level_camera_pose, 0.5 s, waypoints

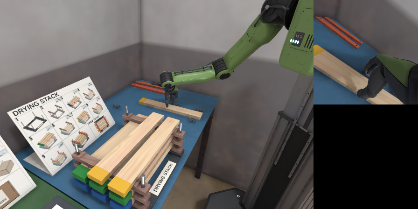R 94 559 1010, 1 100 3, 43 -3 90, 59, tips 15 10 124, 24 84 125, 6 84 126, -10 40 66. Base. Camera 609, 1 50 87, 100 -3 0
R524640502501600503543497590059t500500500i500500500m500500500r500500500 B500500500

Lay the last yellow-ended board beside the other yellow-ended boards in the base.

R523646502500600501543499590060t500499500
